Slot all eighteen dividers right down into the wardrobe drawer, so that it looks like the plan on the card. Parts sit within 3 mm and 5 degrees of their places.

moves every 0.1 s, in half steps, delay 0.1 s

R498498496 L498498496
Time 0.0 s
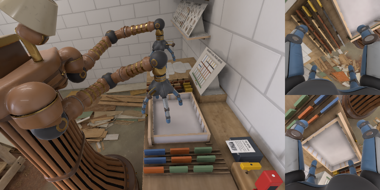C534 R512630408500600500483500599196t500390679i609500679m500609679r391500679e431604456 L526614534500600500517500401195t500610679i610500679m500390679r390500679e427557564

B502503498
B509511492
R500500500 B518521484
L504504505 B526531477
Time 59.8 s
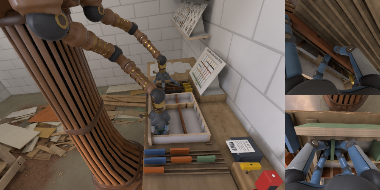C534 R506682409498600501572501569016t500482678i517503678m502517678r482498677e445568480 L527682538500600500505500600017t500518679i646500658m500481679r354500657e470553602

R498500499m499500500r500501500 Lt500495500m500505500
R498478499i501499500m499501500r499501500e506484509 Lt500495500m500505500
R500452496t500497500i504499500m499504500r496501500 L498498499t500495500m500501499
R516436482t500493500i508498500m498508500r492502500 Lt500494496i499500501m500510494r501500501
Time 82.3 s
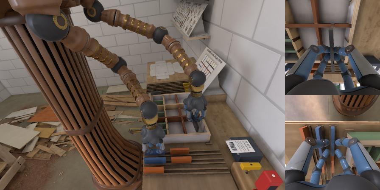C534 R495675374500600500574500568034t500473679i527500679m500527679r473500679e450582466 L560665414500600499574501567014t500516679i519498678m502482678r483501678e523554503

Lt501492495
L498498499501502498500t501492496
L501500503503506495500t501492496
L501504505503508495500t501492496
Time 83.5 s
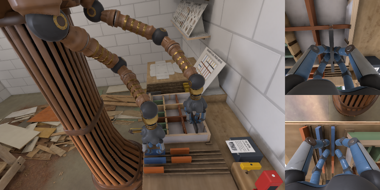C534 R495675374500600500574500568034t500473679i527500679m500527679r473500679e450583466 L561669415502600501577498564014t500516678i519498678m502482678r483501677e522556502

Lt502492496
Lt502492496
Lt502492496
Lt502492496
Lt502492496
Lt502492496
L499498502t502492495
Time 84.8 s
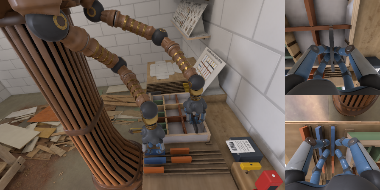C534 R495675374500600500574500568034t500473679i527500679m500527679r473500679e450583466 L561670415502600501577498564014t500516678i519498678m502482678r483501678e522557502

L497528501t502492496
L497536501t502493496
R497502501 L497536501t502493496e488514477
R498516503500502500500 L497528501t502493496
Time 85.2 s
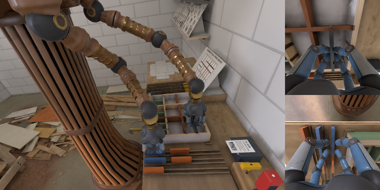C534 R495675374500600500574500568034t500473679i527500679m500527679r473500679e450583466 L561677415502600501577498564014t500516678i518498678m501482678r483501678e520560499

R498530503t500503500i497500500m500498500r502500500 L499520502t501494497i492504496m496507497r506496497
R496536502t500505500i495500500m500496500r505500500 L497512501t500498499i497502499m498502499r502498499
R497534501t500505500i495500500m500496500 L497504501500500500500t500501500i501500500m500499500r499500500
R497520501t500505500i495500500m500495500r505500500 Lt500502500i501501500r498500500
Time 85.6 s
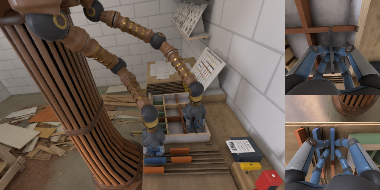C534 R495682375500600500574500567029t500476679i524500679m500524679r476500679e450584465 L561681415502600501577498564016t500517678i519497678m502481678r483501678e518562497

Rt500505500i495500500m500495500r505500500 L497494501t500500499i500501500m499501500r500499500
Rt500505500i494500500m500495500r505500500 L497474501t500500499i500501500m499500500r500499500
Rt500500499i500500499m500499500r505500500 L497450505t500503500i504501500m499496500r496499500
Rt500503498i495500497m499496498r503500498 L485436524500494500500t500509500i508502499m498491499r491499500
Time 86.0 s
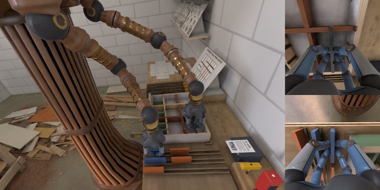C534 R495683375500600500574500567021t500481680i520500680m501521680r480500680e449584464 L561678415502600501577498564019t500518678i520497679m502480679r481501678e519561498

R499496502t500506497i491499495m499492496r507501496 L473436549500486500500t500510501i510503500m498490500r490499501e521472576
R498474503t500509495i487499493m499488493r510501493 L462456570500476500500t500506501i505502501m499495501r495499501e512482592
R498448503t500508496r511502494 L456476583499466502500t500501500i500501501m499500501e499498598
R499428502499500502500i489497494 L450492589501462503500t500499500
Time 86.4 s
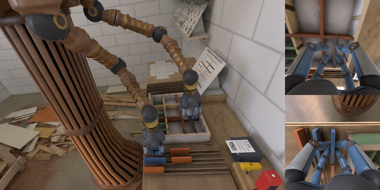C534 R495680375500600500574500567016t500483678i518502678m502518678r483498678e449584465 L555667426503600501567497574037t500528679i529500679m500471679r473500679e523555514

R501418505499500502500i489495495m497491496r508504496 L450498589501462503500
R517424527e509466527 L450500586501462503500
R530438551i489494495e507456535 L449500588501462503500
R543462571e499454539 L451500588501464503500
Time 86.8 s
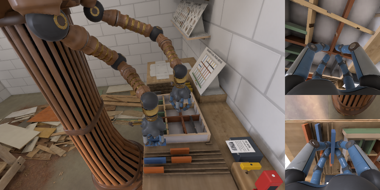C534 R497663379500600500574500567015t500483678i518502678m502517678r484498677e450578470 L545666446502600501543498590034t500527679i527500679m500473679r473500679e518558536

R554482584e493456538 L453500589501464503500
R557492591500498500500m496492496r508505496e491460534 L451500588499462502500
R558496594i489493495r508506496e493462531 L451500588500462500500
R558500594e496464526 L451500585502464501500
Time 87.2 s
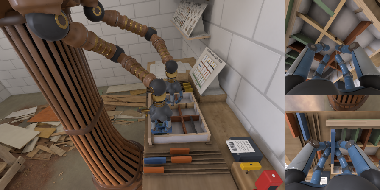C534 R509659398499600500574501568015t500483678i518502678m502517678r483498677e448568479 L535666466502600500516500599034t500527679i527500679m500473679r473500679e508561557

R557500591e498466522 L452500583501464503500
R557500591i489492494m495492496e500470519 L454500584501462503500
R559498592e505472515 L452500586502462501500
R557498591501498498500e507474511 L452498586502464501500
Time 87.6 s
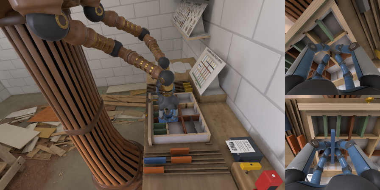C534 R523660419499600500574501568015t500482678i518502679m502517678r483498678e447561484 L525666485501600500487500599034t500527679i527500679m500473679r473500679e494564576

R556498593e511476509 L452498586502464501500
R557498591m494492496r508507496e516480505 L452500586502462501500
R557498591e520482503 L452500586501464503500
R557498591e523482500 L452500586499464502500
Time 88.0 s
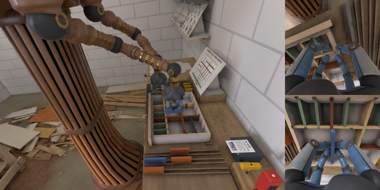C534 R536660439499600500573501568016t500482678i518502679m502517678r483498678e449556486 L514666504501600500460500592034t500527679i527500679m500473679r473500679e476563592

R557498591e528486496 L454502584500464500500
R557498591e532488494 L455512578502464501500
R559498592501498498500e537490490 L459524567502468501500
R559498592t501507496m493491495r508508495e543490487 L477536542502480501500
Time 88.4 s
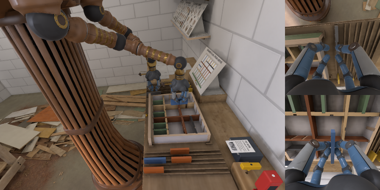C534 R549660460499600499573501568016t500482678i518502679m502517678r483498678e454552486 L505668522500600500437500578034t500527679i527500679m500473679r473500679e455561604

R555498590 L491538515
R554502584 L497524501
R548510576504498498500
R530522551 L498498496
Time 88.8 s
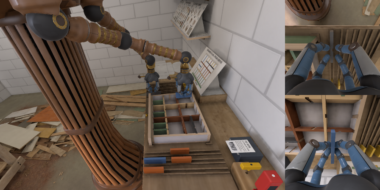C534 R561660480499600499573502569015t500483678i518502679m502517678r483499677e463551482 L503675526500600501432499574034t500527679i527500679m500473679r473500679e449564604

R514528527
R502518508
hold
hold
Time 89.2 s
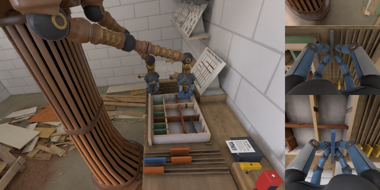C534 R565665486499600500572501569015t500483678i518502679m502517678r483499677e469553478 L503675526500600501433499574034t500527679i527500679m500473679r473500679e449564604

hold
hold
hold
L499498497
L499498495
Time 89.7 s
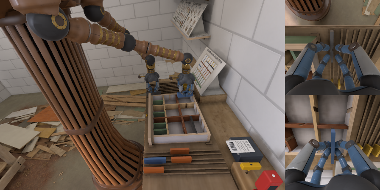C534 R565665486500600500572500569015t500483678i518502679m502517678r483499677e469553478 L503675526500600501433499574034t500527679i527500679m500473679r473500679e449564604

hold
hold
hold
R498500496502502501500
R499502495506502501500e519494493
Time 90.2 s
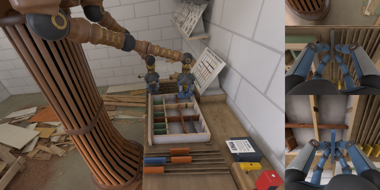C534 R565665486500600500572500569015t500483678i518502679m502517678r483499677e469553478 L503675526500600501433499574034t500527679i527500679m500473679r473500679e449564604

R500504493506502501500
R497506493
R495508497t501507497m492491495r508508496
R497508498
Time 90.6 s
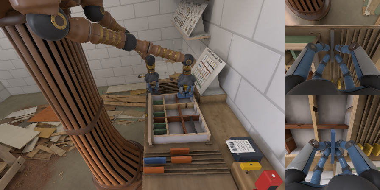C534 R565666485498600504573499568015t500483678i518502679m502517678r483499677e470553477 L503675526500600501433499574034t500527679i527500679m500473679r473500679e449564604

R497508498t501507497
R497510498t501507496
R499510497
R499508497t501507496
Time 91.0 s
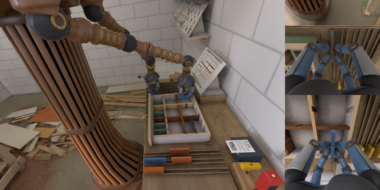C534 R565669485498600503573499568015t500483678i518502678m501517678r483499678e471554476 L503675526500600501433499574034t500527679i527500679m500473679r473500679e449564604

R497506498t501506497
R497504498t501506497
hold
hold
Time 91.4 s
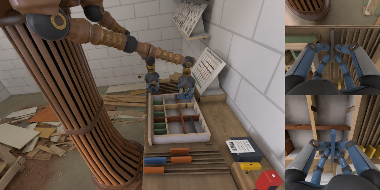C534 R565670485498600503573499568015t500483678i517503678m501518678r482499678e472555475 L503675526500600501433499574034t500527679i527500679m500473679r473500679e449564604

hold
R497486498
R497472498
R497464498
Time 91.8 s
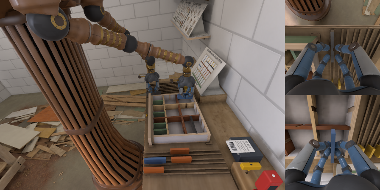C534 R565669485498600504573499568016t500483678i517502678m501518678r483499678e471555476 L503675526500600501433499574034t500527679i527500679m500473679r473500679e449564604

R497466498
R497480498
R497492498
Re511494497
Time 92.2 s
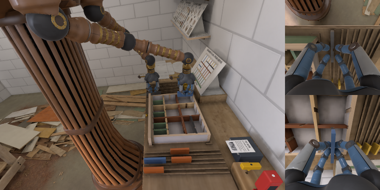C534 R565663485499600504573499568016t500483678i517502678m501518678r483499678e469552478 L503675526500600501433499574034t500527679i527500679m500473679r473500679e449564604

hold
hold
hold
R497502498499498497500
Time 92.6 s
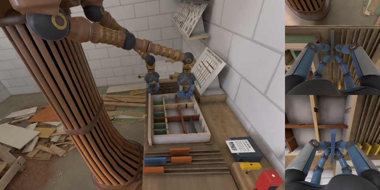C534 R565664485498600503573499568016t500483678i517502678m501518678r483499678e470551479 L503675526500600501433499574034t500527679i527500679m500473679r473500679e449564604

R497508498497496493500
R495510497496496491500
R496508500
R497508498
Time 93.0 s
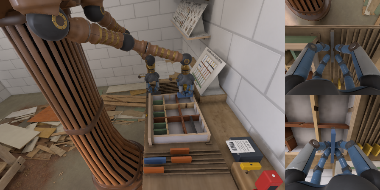C534 R565665485503600502571497570016t500483678i517502678m501518678r483499678e467553480 L503675526500600501433499574034t500527679i527500679m500473679r473500679e449564604

R498510496
R498510496
R497510498
R497508498
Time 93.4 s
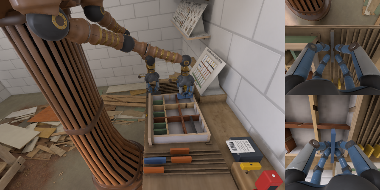C534 R565668485503600501571497570016t500483678i517502678m501518678r483499678e467554479 L503675526500600501433499574034t500527679i527500679m500473679r473500679e449564604

R498508499
R498508499
R497506498
R497502498
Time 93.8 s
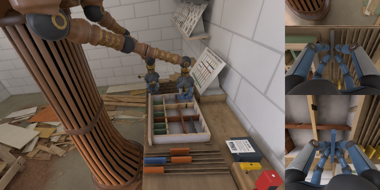C534 R565670485503600501571497570016t500483678i517502678m501518678r483499678e467556478 L503675526500600501433499574034t500527679i527500679m500473679r473500679e449564604

hold
hold
R497514498 L496516500
R497530498 L496534500498500499500t500497500i497500500m500502500r503500500
R498536496t501506497r510507495 L498538499t500495500i495500500m500505500r505500500
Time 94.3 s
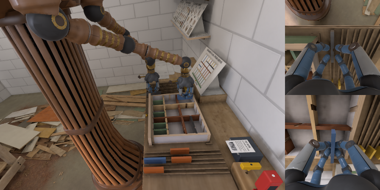C534 R565672485503600501571497570016t500483678i517502678m501518678r483499678e468557477 L503676526500600501433499574034t500527679i527500679m500473679r473500679e449564604

R498534499501500498500 L498532499t500495500r505500500
R497528498e516512482 L497520498t500495500i495500500m500505500r506500500
R497520498t501505497i493496496m496493496r507504496e517508484 Lt500495500i495500500m500505500r506500500
R498510499t500502499i497498499m498497499r502502499 Lt500495500i495500500m500505500r506500500
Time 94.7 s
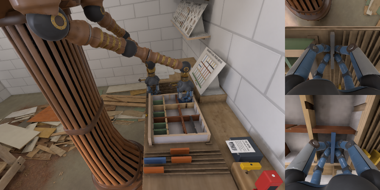C534 R565680485503600501571497570016t500483678i517502678m501518678r483499678e470561473 L503683526500600500433500574024t500521679i522500679m500478679r478500679e448568602

R497504498t500499500i501500500m500501500r499500500 Lt500498499i498501499m500502499r502500499
Rt500498500r498500500 Lt500496497i494501496m500507496r506499496
R497496498t500499500r500501500 L498496499t500493495i489501493m499511493r510499493
R497476498i501499500m499501500r499501500 L498474499t500492495i488501493m499512493r512499493
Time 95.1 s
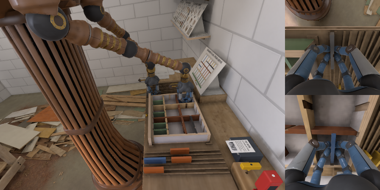C534 R565682485504600501571496570018t500481678i519504678m502519678r481498678e470561472 L503683526500600500433500574019t500519679i520499679m501480679r481501679e448567602

R496454495t500497500i504499500m499504500r496501500 L498450499m498510495r510498495
R487436478t500492500i508497500m498508500r492502500 L497430498t500494497i491505496m496508496
R472436457t500491500i509497500m498508500r492502500e468470537 L499420495r508495496
R462452432t500495501i506495500m498506500r495501501e466476533 L511424481500508500500i491507496
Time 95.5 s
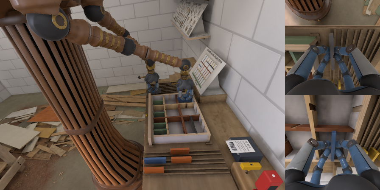C534 R564675484504600502571496570023t500479678i521503679m501522678r479499678e466558477 L503676526500600500433500574015t500517677i517497677m502483677r484502677e448563605

R452474410t500499501m498501500e468492522 L525438463500518500500
R448490405498500503500i499498499m500499500e471504513 L537458447502526501500
R447498402t500501500i498501500m500497500e473510507 L544476443502532501500i491507495m494508496r508494496
R446502404496502502500i498501500e475514503 L545490441500536500500
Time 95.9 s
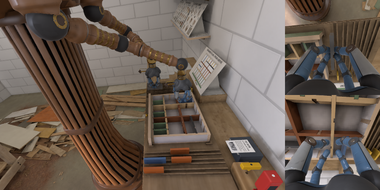C534 R554666467504600502571496570037t500473679i529499679m500529679r473500679e457554484 L508661520500600500442500581015t500518678i517497678m502483677r484502677e458558604

R445500406e478514501 L544494443500536500500
R442498406i499500500e485514498 L542496443500536500500i491509495r508493496
R443498405e489518495 L543498444500536500500
R443500405e494520491 L543498442499536497500
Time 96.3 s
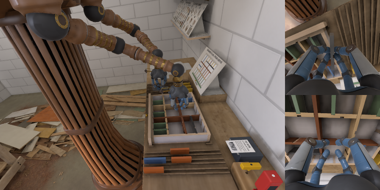C534 R543666447504600501572497569034t500473679i527500679m500527679r473500679e451557485 L518659507500600500466500594015t500518678i517497677m502483677r484502677e476557596

R444500403498502503500 L544496440499536497500
R445498406 L544498440500536500500m493507496r508492495
R445500406 L545498441500536500500
R447500407e508524484 L544498443499536497500
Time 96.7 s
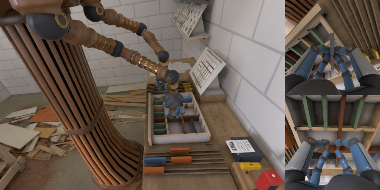C534 R531666426503600500572498569034t500473679i527500679m500527679r473500679e448562483 L528659495500600500493500600015t500518678i517498677m502483677r484502677e492555585

R445500406e514522481 L544496443499536497500e558484447
R444500407499502502500 L544498443501536498500e557482441
R445500406 L544498443500534500500t501493496m492508496r508492496e551486440
R445500406 L544498440498534499500e545488441
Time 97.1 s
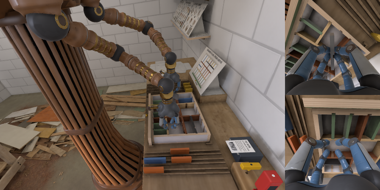C534 R520666406502600500573498569034t500473679i527500679m500527679r473500679e449567479 L539659482500600501521499598015t500518678i517498677m502483677r484502677e505551572

R445500406 L543496442499536497500
R445498406501502503500 L544496443501536498500
R445498406 L544498443501536498500
R447500407 L543498442498536499500
